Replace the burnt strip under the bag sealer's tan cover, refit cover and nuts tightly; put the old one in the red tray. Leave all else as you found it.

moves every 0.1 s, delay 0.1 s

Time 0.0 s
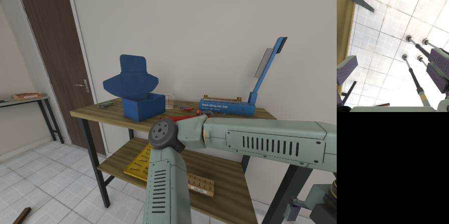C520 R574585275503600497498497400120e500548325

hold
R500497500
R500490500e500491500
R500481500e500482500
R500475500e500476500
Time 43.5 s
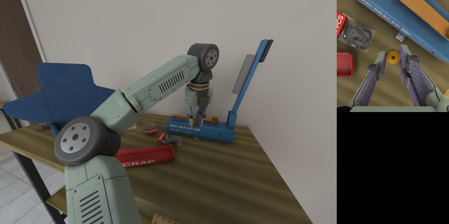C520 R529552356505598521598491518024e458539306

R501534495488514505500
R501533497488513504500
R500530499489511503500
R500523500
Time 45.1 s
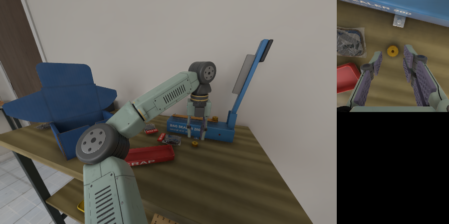C520 R530559354503599511598499481040e460544311

R505471504511516500500
R506471505511516501500
R509474508510517502500
R514477511508518502500
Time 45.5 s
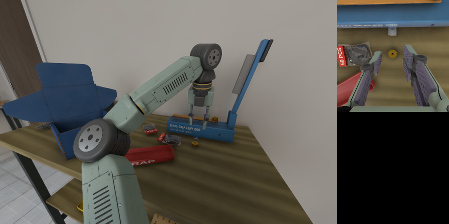C520 R532547357507597525591505459040e462540309

R521485517504518503500
R527493522500518504500
R531499524498518505500
R533501525497519505500
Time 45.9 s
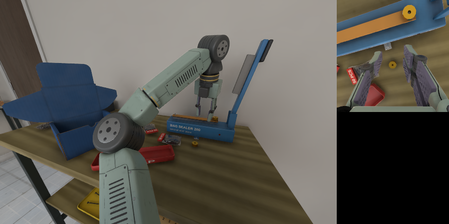C520 R541543363508596525579509439040e470538312

R532501524497519505500
R530502524497519504500
R525505520495517502500e539498506
R519508515493514500500e530497502
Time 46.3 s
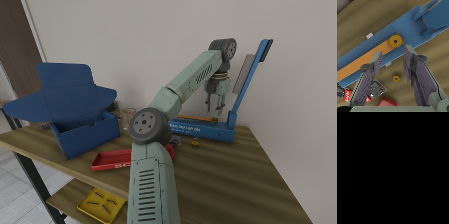C520 R554543374508598516557509418040e493537318

R510506508495508500500e518497500
hold
R500500500
hold
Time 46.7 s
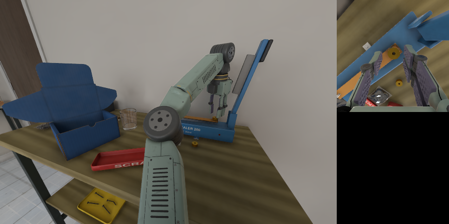C520 R557545376509599511551505414040e498536318

R500501501500499499500
R500503500499494499500
R500505500498489499500
R501507500496487500500
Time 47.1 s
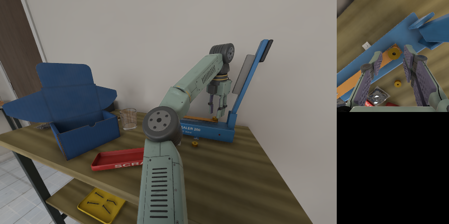C520 R557546376509599511558503418040e497537318

R501509500496488500500
R501511500496492500500
R500511501496496501500e501502500
R500507501
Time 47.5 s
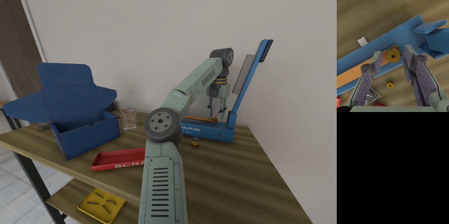C520 R557550376508600506567499426040e498538319

R500503500
hold
R500500500500500500476
hold
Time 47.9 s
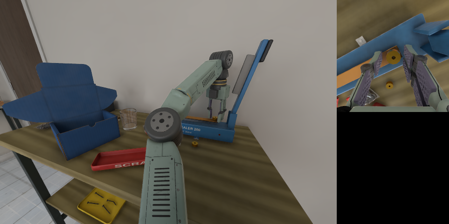C520 R557551376507600505567499426040e498538319

hold
hold
hold
hold
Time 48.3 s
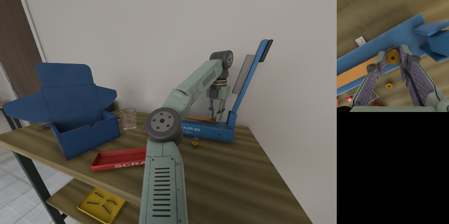C520 R558551376507600505567499426025e498538319

hold
hold
R499500501499489499500
R499500500498468498500
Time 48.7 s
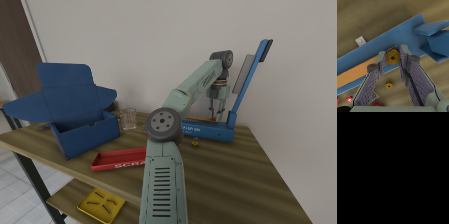C520 R558551376507600505568499427024e498538319

R499500501497450497500
R499500501496445497500
R499499501495443496500
R499499501495443496500e500499500
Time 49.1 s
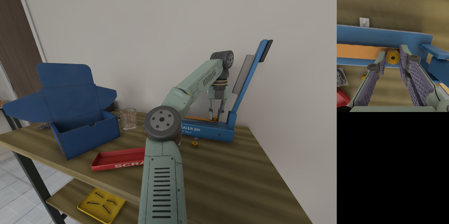C520 R558551376506600506599495484024e498536318

R499499501496442496500
R499499501496444496500e498502500
R499499501496443495500
R499499501496444495500e497502501
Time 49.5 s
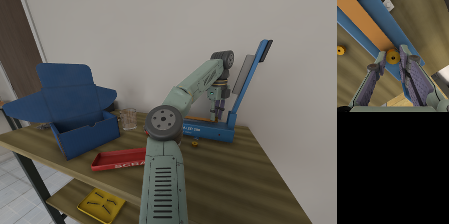C520 R558551376506600505573492568024e498536318

R499499500497444496500
R499499500497444497500e498501500
R499499501496444497500
R499499501496443497500e500501501
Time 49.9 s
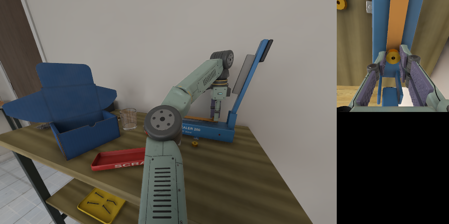C520 R558551376507600505503495600024e498536318

R499499500497454498510
R499500500498470498500
R499500500499497499500
R500500500502526501500
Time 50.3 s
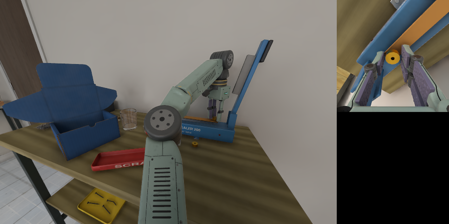C520 R558551376508600505462498593034e498536318

R501500500503546503500
R500500500504553503500
R500500500504553503500
R499500500504553503500
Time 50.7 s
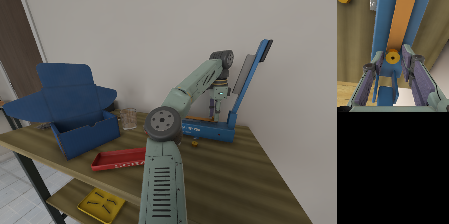C520 R557551376507600505530493595034e498537319

R500500500504554503500
R500501500504553502500
R500501500504553502500e499500499
R500500500504554503500
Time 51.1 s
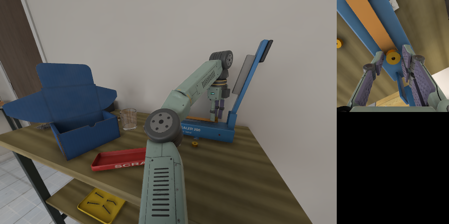C520 R558551376508600505587491548034e498538320

R500499500505554503500
R500500500504554503500e499499500
R500500501504554503500
R500500501504553503500e500498499
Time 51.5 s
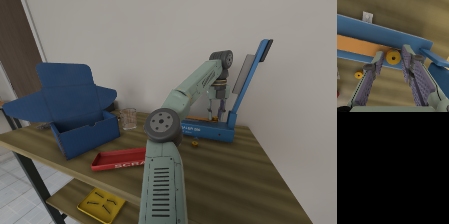C520 R557551376507600505598494483034e498538319

R501500500504554502500
R500500500504553502500
R500500500503544502482e500500499
R500500500502528502500
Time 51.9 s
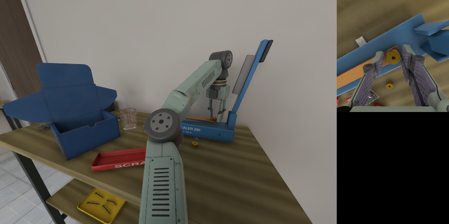C520 R558551376508600505560499420034e498539320

R500500500501502500500
R500500500498473499500
R499500501496454498500
R499500500496446497500
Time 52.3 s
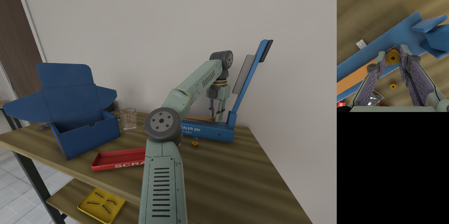C520 R558551376507600505573498432024e498537319

R499500500496445497500
R499499500496446497500
R499499500495445496500e499500500
R499499500496446495500
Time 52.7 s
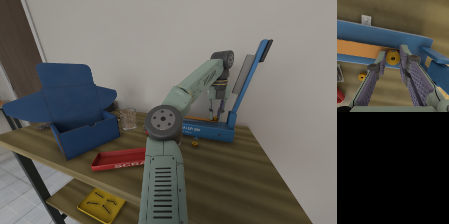C520 R558551376506600506600494503024e498535318

R499499500496446495500e497502501
R499499499496446496500
R500499499496446496500e498502501
R500499499496447496500
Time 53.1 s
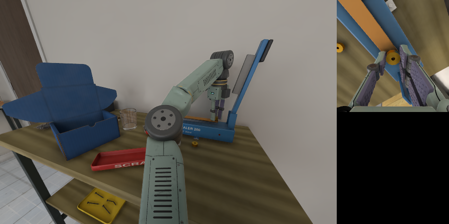C520 R558551376506600505569492572024e498536318

R500499500496447496500e498502501
R500499500496447496500
R500499500496448497500e500501500
R500499500496446497500
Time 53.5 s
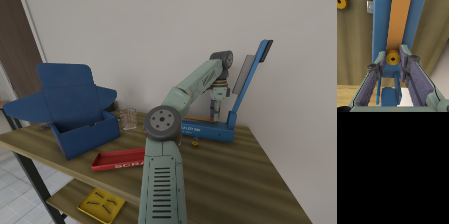C520 R558551376507600505511494599024e498536318

R501499500497455498510e502501500
R501499500498471498500
R500500500499486499500
hold
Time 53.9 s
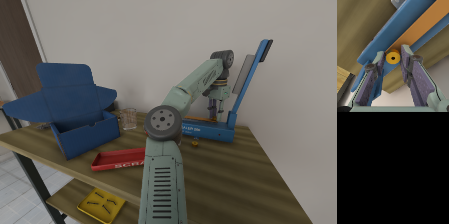C520 R558551376507600506457498590034e498536318

R500500500
hold
hold
hold
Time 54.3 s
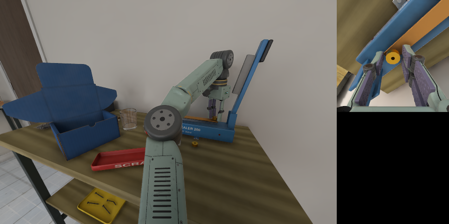C520 R558551376507600506457498590034e498536318

hold
R500500500501521501500
R500500500503542502500
R500500500504552503500
R499500500504554503500
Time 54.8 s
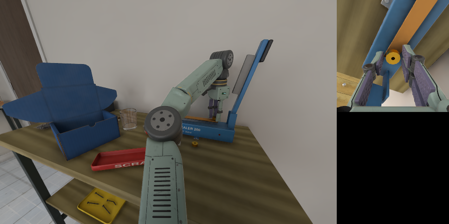C520 R558551376507600505503494600034e498537318

R500500500504553503500
R500500500504554503500
R500500500504554503500e500500500
R500500500504554503500
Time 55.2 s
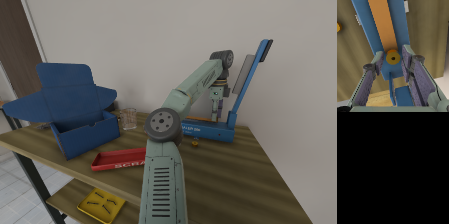C520 R558551376507600505564491577034e498538319

R499500500504553503500
R500500500504554503500e500499499
R500500501504553503500
R500499500504553503500
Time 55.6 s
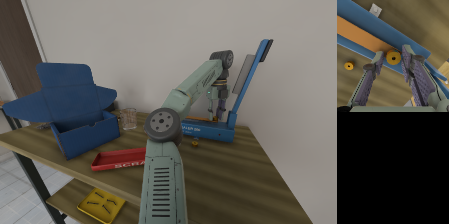C520 R557551376507600506600493502034e498538319

R500500500504554503500e500500500
R500500501504554503500
R500500501504553503500e499499499
R501501500503551502482
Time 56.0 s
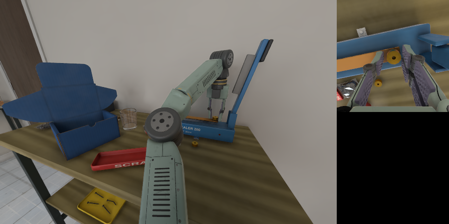C520 R557551376507600506573499432034e498538319

R500500500503536502500
hold
R500499500499486499500
R499499500497462498500
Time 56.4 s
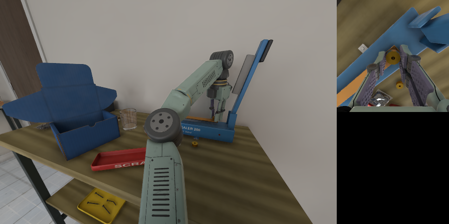C520 R558551376507600506554501416025e498538320

R499499500496449497500
R499499500496446497500
R499499500496446497500
R499499500496447496500
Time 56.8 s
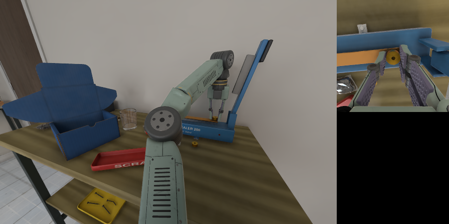C520 R557551376506600506596496474024e498536318

R499499500496445495500e498500500
R499499500496446495500
R500499500496446496500e499501500
R500499500497446496500
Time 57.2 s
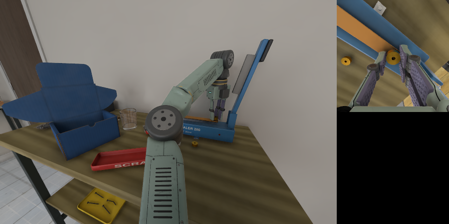C520 R557551376506600505587492548024e499536318

R500499500497446496500e498501501
R500499500497446496500
R500499500496447496500e499501501
R500499500496446496500
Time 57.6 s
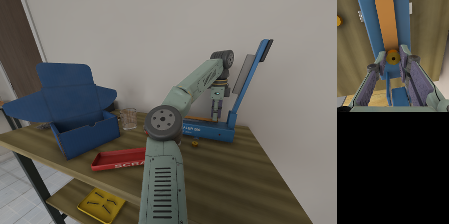C520 R558551376507600505538493592024e498536318

R500499500496446497500e501501501
R500499501496448497510
R500499501497464498500
hold
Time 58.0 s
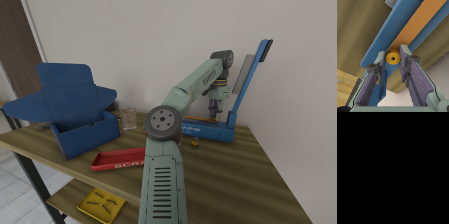C520 R558551376507600505463498593030e498535318

R500500500501513501500
R500500499503538502500e500506504
R500500499504551503500
R500501500504553503500
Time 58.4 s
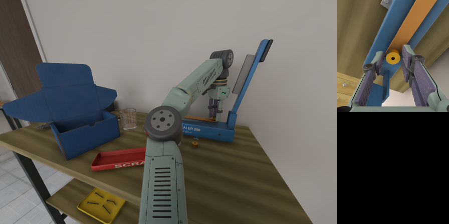C520 R558550376507600505502494600034e498537319

R500500500504554503500
R500500500504554503500e500500500
R500500500504554503500
R500500500504554503500e500498499
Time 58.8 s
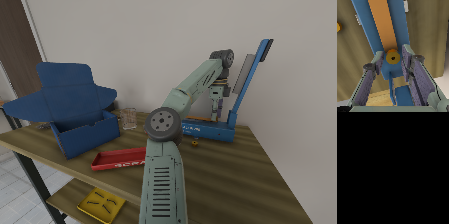C520 R557550376507600506571491569034e498538319

R500500501504552503500
R499500501504553503500
R500500500504553503500e500500500
R500500500504554503500
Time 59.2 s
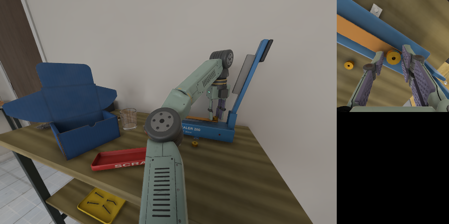C520 R557551376507600506600493501034e498538319

R500499500504553503500e500498499
R500500500504553503500
R500500501504554503500
R500501500503550503482e500500500
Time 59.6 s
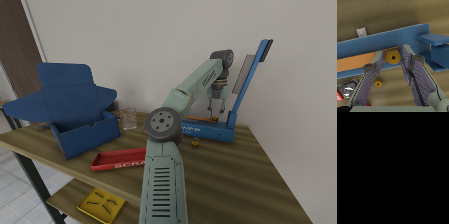C520 R557550376507600506573499432034e498538319

R500500500502536502500
R500499500501517501500
R500500500499487499500
R500500501498462498500
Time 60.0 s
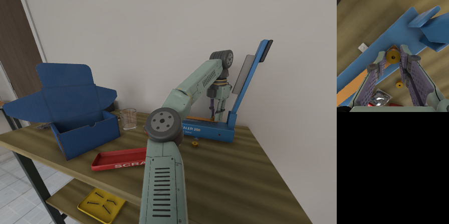C520 R557551376507600505554501416025e499538319

R500500500497449497500
R500500501496446497500
R500500501496446497500
R500500501496446496500e499500500
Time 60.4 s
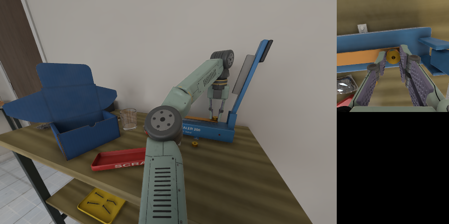C520 R557551376506600506597496475024e499536318

R500500501496446495500
R500500501496446495500e498502501
R500500501497446496500
R500500501497446496500e497502501
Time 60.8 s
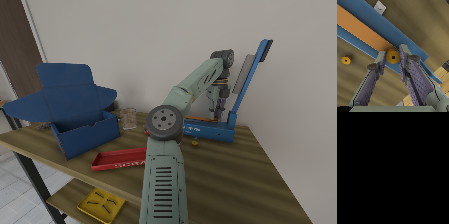C520 R558550376506600505587492548024e499536318

R500500501497446496500
R500500501497447496500e497502501
R499500501497447496500
R499500501496447496500e499501500
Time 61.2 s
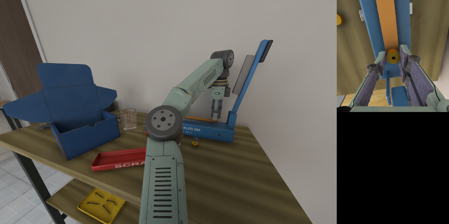C520 R558551376507600505530493595024e498536318

R499500501496446497500
R500500501496450498510e502501501
R499500501497463498500
R500500501498480499500
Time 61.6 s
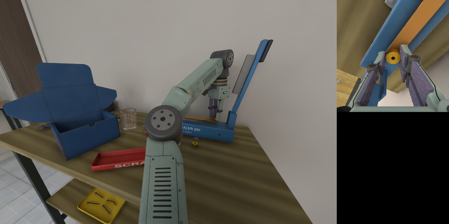C520 R558551376507600505463498593031e498536318

R500500500499492500500
R501500499500498500500
hold
hold
